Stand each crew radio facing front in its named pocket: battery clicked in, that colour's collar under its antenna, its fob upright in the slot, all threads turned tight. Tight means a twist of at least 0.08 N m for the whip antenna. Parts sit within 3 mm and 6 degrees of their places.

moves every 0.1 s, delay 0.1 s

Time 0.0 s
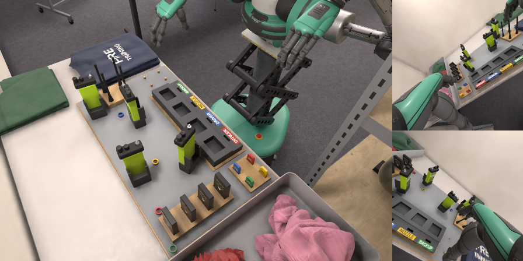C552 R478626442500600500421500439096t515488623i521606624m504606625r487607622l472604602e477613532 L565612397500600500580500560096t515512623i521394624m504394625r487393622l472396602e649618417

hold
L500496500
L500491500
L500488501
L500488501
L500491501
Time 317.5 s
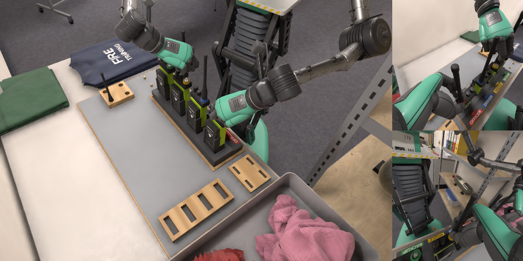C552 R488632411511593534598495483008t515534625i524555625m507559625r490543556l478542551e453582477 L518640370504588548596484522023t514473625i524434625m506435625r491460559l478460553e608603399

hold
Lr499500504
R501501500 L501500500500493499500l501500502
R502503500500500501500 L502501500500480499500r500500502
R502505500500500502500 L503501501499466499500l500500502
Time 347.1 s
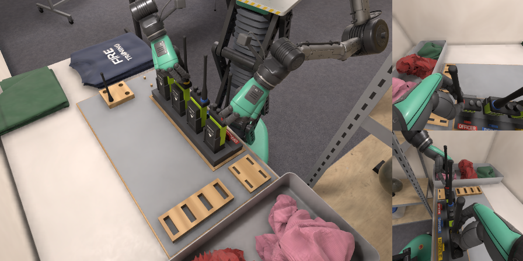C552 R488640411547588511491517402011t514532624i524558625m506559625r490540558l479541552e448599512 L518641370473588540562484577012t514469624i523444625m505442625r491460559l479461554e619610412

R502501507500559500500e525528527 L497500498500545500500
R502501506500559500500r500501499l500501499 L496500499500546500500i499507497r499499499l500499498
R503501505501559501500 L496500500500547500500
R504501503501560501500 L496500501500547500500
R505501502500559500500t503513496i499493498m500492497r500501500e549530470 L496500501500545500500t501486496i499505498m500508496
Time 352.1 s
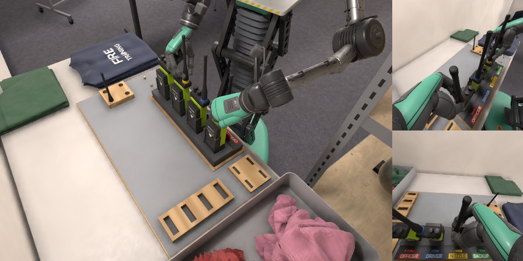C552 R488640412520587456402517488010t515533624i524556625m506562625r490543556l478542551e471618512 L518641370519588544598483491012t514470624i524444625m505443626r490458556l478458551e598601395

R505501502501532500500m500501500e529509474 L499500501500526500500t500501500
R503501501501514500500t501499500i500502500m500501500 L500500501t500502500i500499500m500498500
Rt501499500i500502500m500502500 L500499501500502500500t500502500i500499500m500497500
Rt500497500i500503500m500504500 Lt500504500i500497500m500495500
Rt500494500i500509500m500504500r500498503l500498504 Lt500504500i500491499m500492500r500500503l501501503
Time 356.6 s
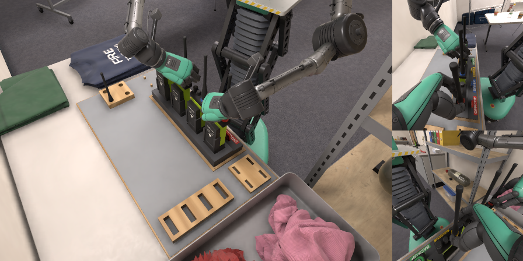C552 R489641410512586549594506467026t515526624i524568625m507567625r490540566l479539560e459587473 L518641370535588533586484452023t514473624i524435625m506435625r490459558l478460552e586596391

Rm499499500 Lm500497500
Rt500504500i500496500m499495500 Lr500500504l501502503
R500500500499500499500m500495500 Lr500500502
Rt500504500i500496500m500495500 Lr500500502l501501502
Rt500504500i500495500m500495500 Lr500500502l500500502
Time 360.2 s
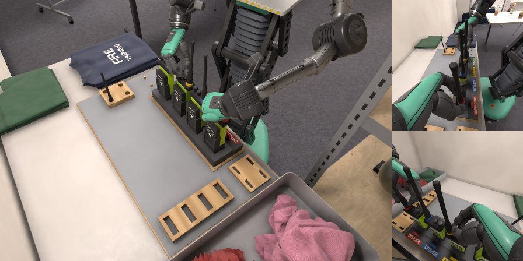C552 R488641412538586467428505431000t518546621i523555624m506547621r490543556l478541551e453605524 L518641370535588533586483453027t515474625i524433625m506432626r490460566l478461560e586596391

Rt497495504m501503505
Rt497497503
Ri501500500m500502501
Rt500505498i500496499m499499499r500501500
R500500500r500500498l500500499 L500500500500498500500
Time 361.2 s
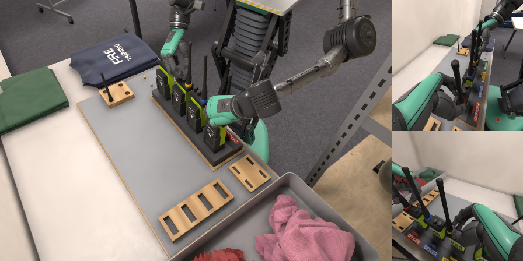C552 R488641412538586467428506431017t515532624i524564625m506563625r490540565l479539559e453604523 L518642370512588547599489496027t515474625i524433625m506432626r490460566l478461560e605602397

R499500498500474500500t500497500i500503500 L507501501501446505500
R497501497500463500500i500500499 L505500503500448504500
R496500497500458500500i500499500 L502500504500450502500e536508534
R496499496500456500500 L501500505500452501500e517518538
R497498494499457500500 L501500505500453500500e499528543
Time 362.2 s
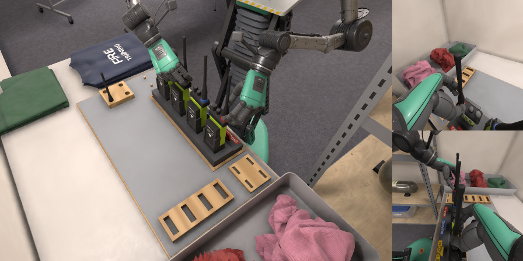C552 R488641410545586523537505407026t515526624i524568626m506567626r490540566l479539559e444591503 L519641371449586495483495598027t515474625i524433625m506432626r490460566l478461560e611623438

L497501504500482499500
hold
L500501500
hold
hold
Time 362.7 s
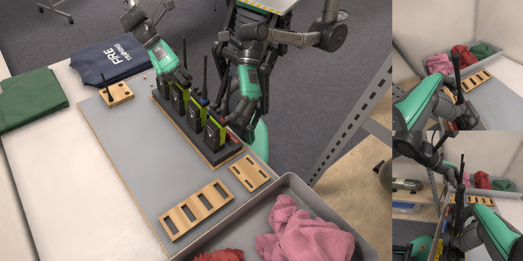C552 R488641411545586523539505408026t515526624i524568626m506567626r490540566l479539559e444591503 L519641371452586484461495592027t515474625i524433625m506432626r490460566l478461560e605625441

hold
hold
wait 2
R500500500
hold
hold
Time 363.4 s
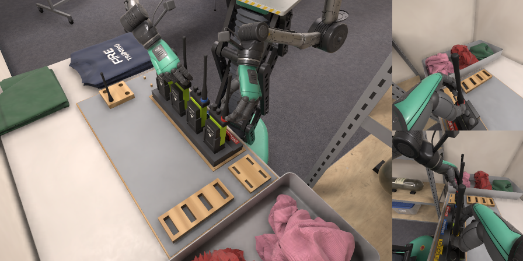C552 R488641411545586523538505408026t515526624i524568626m506567626r490540566l479539559e444591503 L518641371452586484461495592027t515474625i524433625m506432626r490460566l478461560e604625441

Lt500494500i500504500m500505500
L499499501
Lt500495500i500504500m500506500
Lt500495500i500505500m500506500
Lt500500499m500506500
Li500505500m500501499
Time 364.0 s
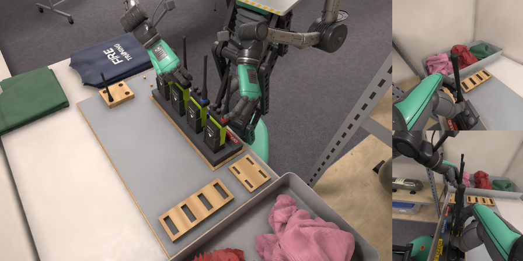C552 R488641411545586523538505408026t515526624i524568626m506567626r490540566l479539559e444591503 L518641372452586484461495592014t515468625i524439625m506440626r490460566l478461560e604625441

Li500505500m500500499
L500500500500501500500t500498500i500501500m500502499
L500499500500506500500t501490498i499503498m500507498r500500499l500500499
L500499500500511500500t502483495i498506497m499509497r500500497l501500497
L500499499500517500500i498507497
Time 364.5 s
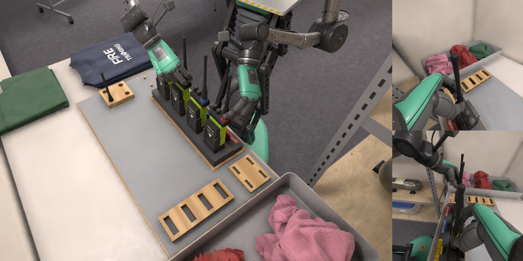C552 R488641411545586523538505408026t515526624i524568626m506567626r490540566l479539559e444591503 L518641372452587487466495594012t515468624i524441625m507442625r490460565l478461559e607624440

L501499497500523501500t501484495m499509497r500500497l501499497
L500500497500530501500r500500497
L500499497500533500500t501483495i499507498l500500498e534480468
L500499498500527500500t500481493i499508497m500509495r500500497l500500498
L500499498501518501500t500478492i499509497m500510495l500500498
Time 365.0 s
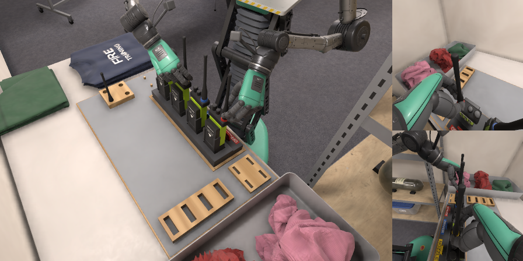C552 R488641411545587523538505408026t515526624i524568626m506567626r490540566l479539559e444591503 L518642371452587510512496599011t517468624i523441625m506442626r490460561l479460555e621617428

L499499499501514501500i499510497m500511495r500499497l500499498
L499499500500513500500t499478492l500499498
L500499500500512500500r500499498l500499498
L500499500501512501500
L500500500501513501500
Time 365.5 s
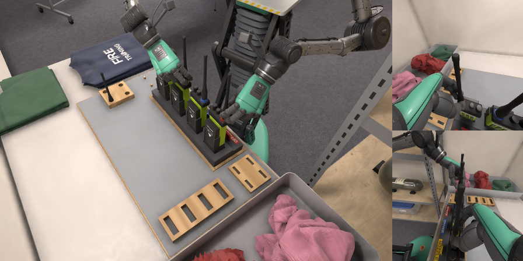C552 R488641411545586523538505408026t515526624i524568626m506567626r490540566l479539559e444591503 L518642371455587522535495593011t517468624i524442625m506443625r490459557l478459552e625612421

L499500499500513500500t497477491r499499499l500499499
L499499500500513500500
L501499501500497500500
hold
hold
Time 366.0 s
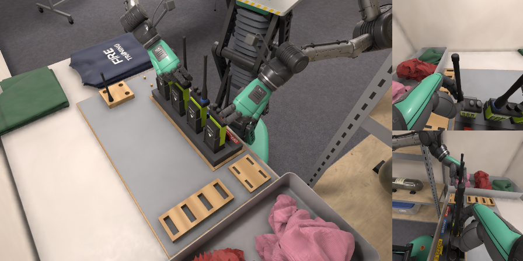C552 R488641410545586523538505408026t515526624i524568626m506567626r490540566l479539559e444591503 L519642371457587526544495590011t516468624i524442625m506442625r490458556l478458551e626610419

hold
hold
L499500499501505500500
L499500499501510501500
L499500499501516500500
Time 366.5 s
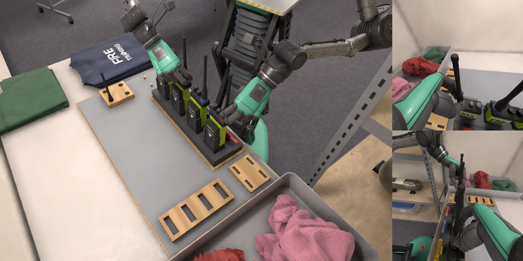C552 R488641410545586523538505408026t515526624i524568626m506567626r490540566l479539559e444591503 L518642370458587527547495588011t516468624i524442625m506442626r490458556l478458551e627609417

L499500500501521500500t497478491r500499500
L498500499500524500500
L498500499500523501500
L499500500501520501500
L499499501501516501500t494478492i498508497
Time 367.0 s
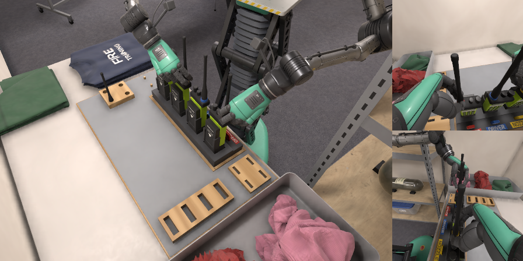C552 R488641410545587523538505408026t515526624i524568626m506567626r490540566l479539559e444591503 L518642370470587540575495566011t518468624i524443625m506442625r490457556l478458551e625603408

L499499501501510500500
hold
hold
hold
hold
hold
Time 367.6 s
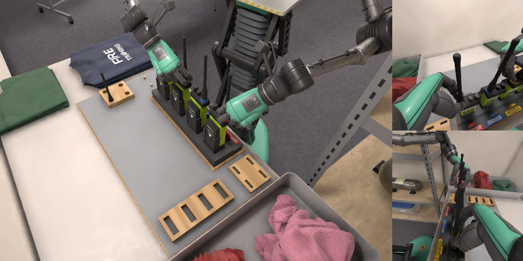C552 R488641410545586523538505408026t515526624i524568626m506567626r490540566l479539559e444591503 L518642370475586544582495557011t516468624i523442625m506442625r490457556l478458551e623603406

Lt494477491
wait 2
R499499500t500504500i500494499m500494499
hold
Rt500504500i500495500m500495500
R499500500t500504500i500496500m500496500
Ri500496500m500496500
Rt500499500i500495500m500495500 Lt503485495i499508497m500510495
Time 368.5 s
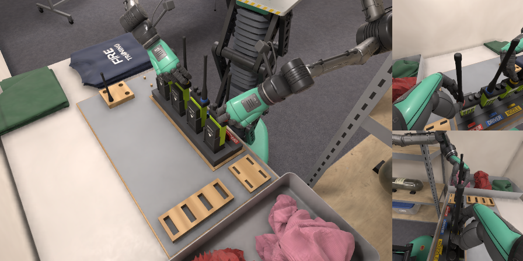C552 R488641410545586523538505408014t515531624i524560625m506560625r490540566l479539559e444591503 L518642370475586544582495557005t506463622i523442625m506443625r490457556l478458551e623603406

Rt500504499i499499500m500498499 Lt511490497i499508497m499506497
R500500501500501500500t501513496i499496498m500495497r500500498l500500498 Lt509498500i500500499m499503498r500499499
R500500501500504500500t502522492i498492496m500492495r500500497l501500497 Lt507500501i500499501m499503499
R500499502500509500500t502522492i498490496m500491495r500500497
R500499502500514500500m499490495r500500497l501501498 Lt504498500i500501500m500505498
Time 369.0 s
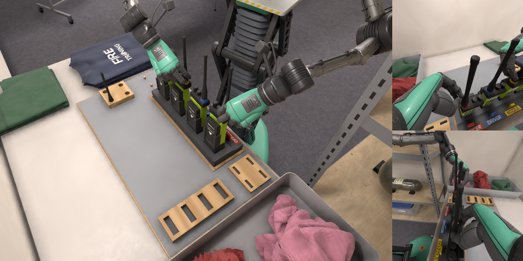C552 R487641410545587521535505406011t515533624i523559625m506559625r490540563l479539557e444591505 L518642370475586545582495556000t513457621i523447624m506446624r490457555l478458550e623603406

R500499502500518500500m499489495r500500497l501500498 Lt502507503i501497501m501500501r500503511l501503509
R500499502500513500500r500500497l500500498 Lt502504503i501501501m501502501
Rr500500497l500500498 Lt501503503i501501502m500503501
Lt501499502i500503501
Rt506520493r500501498l500501498 L500500500t501497501i500503500
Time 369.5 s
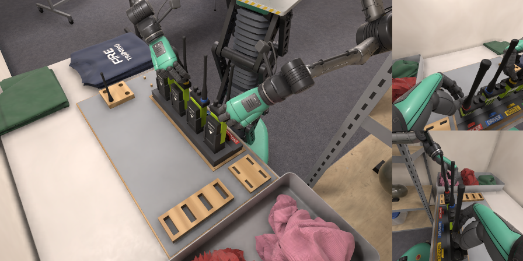C552 R488641411549587512516505401010t513534623i523559625m506560625r490540559l479540554e442590510 L518642370475586544582495556000t514460624i524447626m506449626r490460566l479461559e623603406

R499500501500503500500 Lt501495498i499504498m500504498r500500499
R499500501500508500500 Lt502487495i498508497m499507496r500500497l500500498
R499500502500515500500m500488494r499501498l500501499 Lt503481492i497510496m499510494l501500497
R499501503500520500500 Lt502490496i498505498m499506497r500500497
R499501504500526500500 Lt501498499i500501499m500502499r500500497l501499497
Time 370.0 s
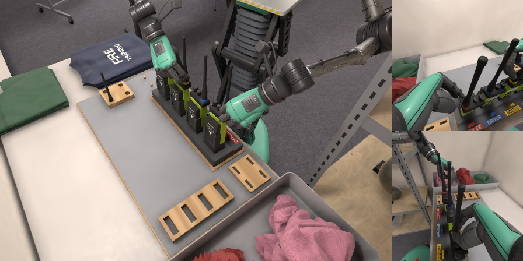C552 R487641411550587505502505400010t513535623i523559625m506560625r490541557l478541552e442590515 L518642370475586545582495556000t514456623i523451625m506450625r490460564l479461557e623603406

R500501505501530500500t508519494i498489496m499487494r500502499l500500499 Lt501499500i500501500r500500497
R501501504500530500500 Lt502498499m500501499r500500497l500500498
R501501504500528500500 Lr500499498l500500499
R501500503500523500500 Lt501498499r500499499
R501500502500518500500t511517494i497487495m499486493 Lr500499500
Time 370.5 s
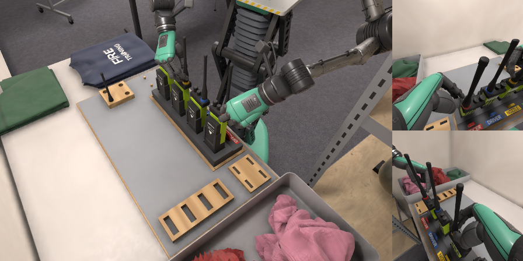C552 R487641412546587481455505411009t511536623i524560626m507560626r490543556l478542551e445595523 L518642370475586545582495556000t515458623i524450626m506449625r490459560l479460554e623603406

R501500501500511500500 Ll500500501
hold
hold
Ri498486495m499490495 Lt501497499
Lm500503499
hold
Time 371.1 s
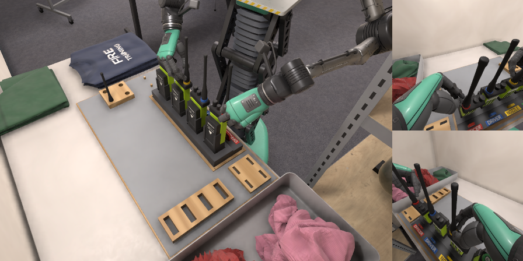C552 R487641412544586475444505417007t514536623i525560626m506556625r490543556l478541551e447598523 L518642370475586544582495556000t514458623i524450626m506449625r490459560l478460555e623603406

R501499500500501500500
hold
Rt509517493i496485494m499494496
Li499502499m500502499
R501499500
hold
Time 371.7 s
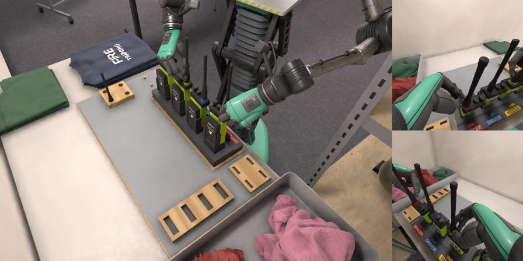C552 R487641412543587475443505418004t515537623i524562626m505551621r490543556l478541551e447598523 L518642370475586544582495556000t514458624i523450625m506449625r490459560l478460555e623603406

Rt509514495
R500499500
R500499500500502500500
R500499501500507500500
R502499501500513500500 Lt501497499
R502499502500518500500t509516494i497482493m500498500 Lm499501499
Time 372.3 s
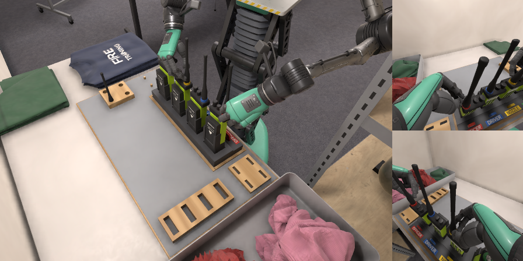C552 R487641412541587471436505423003t516537623i524561626m505549620r490543556l478541551e449600523 L518642370475586545582495556000t514458624i523450625m506449625r490459560l478460555e623603406

R503499502500521500500t508514496i497483494m501499501e513515495
R502499502500523500500t508515494i497482493
R502500501500521500500t497512495i500494498m500499500
R502500501500518500500t496507497i500496499m500501501
R502500501500512500500t495496503i501505502m500502504r500497510l501498509
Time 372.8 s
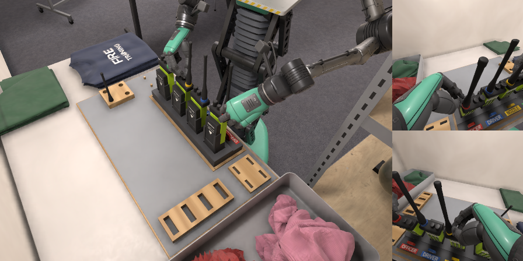C552 R488641412529586458413505451000t518545621i523554624m506548621r490543556l478541551e456608520 L518642370475586544582495556000t514458623i523450625m505449625r490459560l478460555e623603406

hold
Rt497497503i501504501
Rt498501501r500500503l500500502 Lm501502499
Rt500505498i500496499m500498499r500501500l500500499
Rt500506497i499495498m500497498r500500498
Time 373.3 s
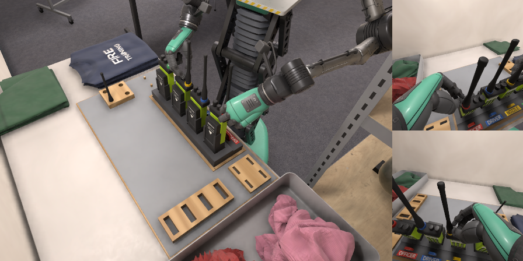C552 R488641412527586457411505455000t516542624i524559625m506550625r490540566l479539559e458609519 L518642370475586544582495556000t514458623i523450625m506449625r490459560l478460555e623603406

Rt500502498i499497499m500500499l500500498
Rt499493500i500504500m500508500r500500499l501500500
Rt499485501i501510501m500516501r500500502l500500501
Rt499484502i501510501m500516501 Lt502498499
Rt500489501i500508500l500500501
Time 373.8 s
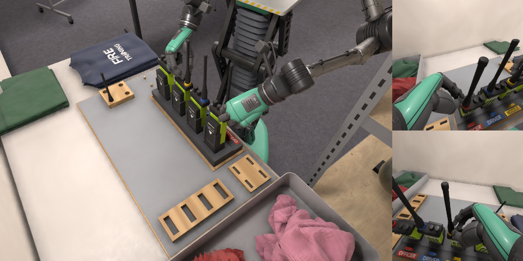C552 R488641412527586457411505455018t515531624i524565625m506564625r490540566l478539559e458609519 L518642370475586544582495556000t514458623i523450625m507449625r490459560l478460555e623603406

Ri500503500
hold
Ri500499500 Lm499502500
hold
hold
Lm500502499
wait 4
R499500501
hold
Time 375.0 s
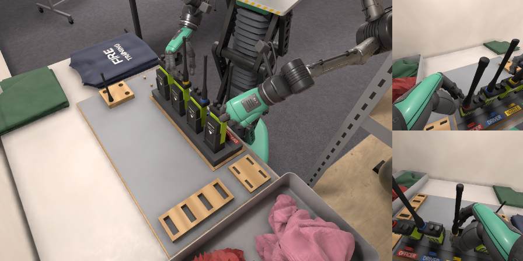C552 R488641412527586457411505455026t515526624i524567625m506568625r490540566l479539559e458609519 L518642370475586544582495556000t515458623i523450625m506450625r490459560l478460555e623603406

hold
Lt502497499
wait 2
R499500500500490500500 Lt502500500i500499500m500499500r500500501
R497501499500476500500 L499499500501500500500t501508501i502489501m501490500r500501503l500500502
R496501499500464500500 Lt501516501i502484500m501483500r500502504l501502503
R496500498501456500500 Lt501517501i500482500m500484500
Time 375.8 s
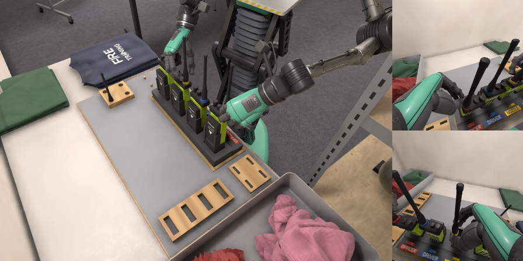C552 R488642412535587464423505437026t515526624i524567625m506568625r490540566l479539559e451603523 L518642370475586545582494556003t515462623i524444626m506444625r490459562l478460556e622603406

R496499497500454500500 L500500500t501515501i499490500m500490500r500500502l500501502
R496498496500456499500 Lt500509500r500500502
R497498495500458499500 L501499498t500503500
R498498494499459499500 L503495495t500499500r500500501l500499501
R499499494499459499500 L504491492t500497500
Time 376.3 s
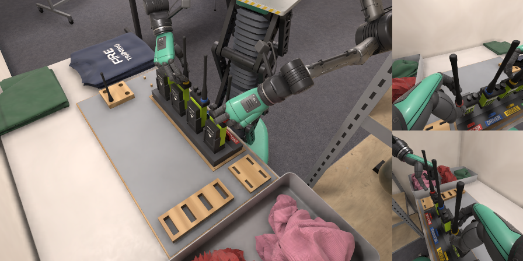C552 R487641411550587500489506401026t515526624i524567625m506568625r490540566l479539559e441589515 L518642370475586545582494556033t515478624i524431626m507431625r490460566l478462559e622603406

R501499495499461500500 L503485488498502499500
R501498496499465500500 L501480483496504498500
R501498498500477499500 L492474478492509497500
R500499500500490499500 L481470476488514495500
R500500501 L467469474484516494500
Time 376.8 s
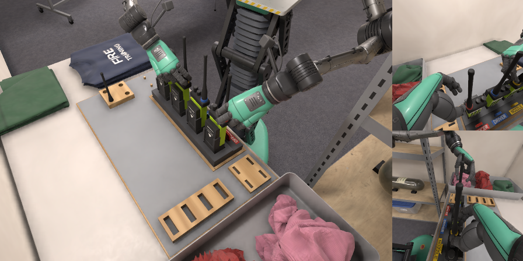C552 R487641410544586526543505410026t515526624i524567625m506568625r490540566l479539559e444590501 L518632361482590540587496549030t515476624i524431626m507431625r490460566l478461559e615599398

L458471474483517495500
L456476477483516496500
L460483481483515498500
L469491486484514499500
L479496491486513499500
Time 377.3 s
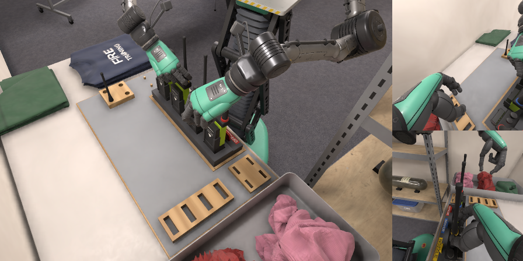C552 R487641411544586526544505410026t515526624i524567625m506568625r490540566l479539559e444590501 L498621348498599515597498523030t515476624i524431626m507431625r490460566l478461559e591592388

L489499496489510500500
L496501499493506501500
L499502501496503501500
hold
hold
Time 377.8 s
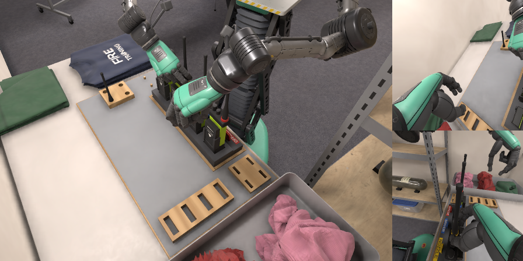C552 R487641411544586526544505410026t515526624i524567625m506568625r490540566l479539559e444590501 L494621346500600501600500510030t515476624i524431626m507431625r490460566l478461559e588591388

hold
R500500499500500501500t500505500i500496500m500495500
R501500499
Rt500505500i500495500m500495500
Rt500504500i500495500m500495500
Rt500504500i500495500m500495500
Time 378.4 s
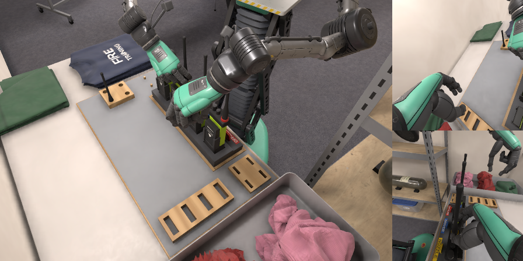C552 R488641410543587526544505410016t515531624i524562625m506562625r490540566l479539559e444590501 L494621345500600501600500510030t515476624i524431626m507431625r490460566l478461559e588591388

Rt500499500i500495500m500495500
Rt500504499i499498499m500498499
R500500500500501500500t501514496i499494498m500495497r500500498l500500498
R500500501500505500500t502523491i498491496m500491495r500500497
R500500501500511500500t503524491i498489496m500490495r500500497l501500497
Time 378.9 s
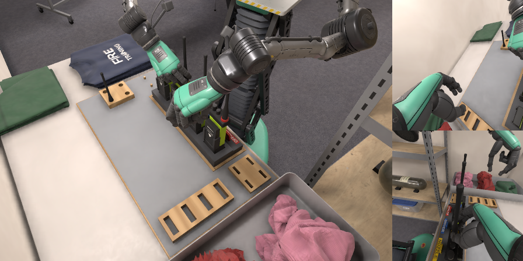C552 R488641410543587525541505409011t515533624i524559625m506559625r490540564l478539558e444590502 L494621345500600501600500510030t515476624i524431626m507431625r490460566l478461559e588591388

R499500502500518500500t503524491i498488496m499488495r500500497
R499500503500524500500r500500497l501501498
R499500503500526500500m499488494r500500497l501501498e493493525
R500500503500526500500r500500497l500500498
R499500503500523500500t506522491m499486493l500500498
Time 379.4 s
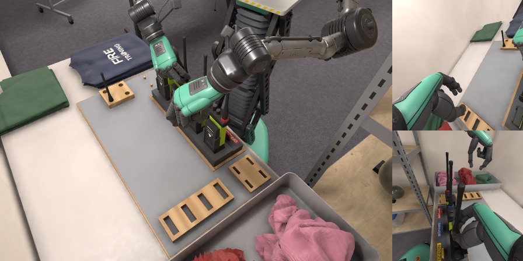C552 R488641411549587506503505400009t512535623i525559626m506561626r490540560l479540554e441588513 L494620346500600501600500510030t515476624i524431626m507431625r490460566l478461559e588591388

R500500502500518500500t508521492i497488495r500501497l500500498
R500500501500510500500
Rt510520493l500501498
hold
Rt511520493r499501499
hold
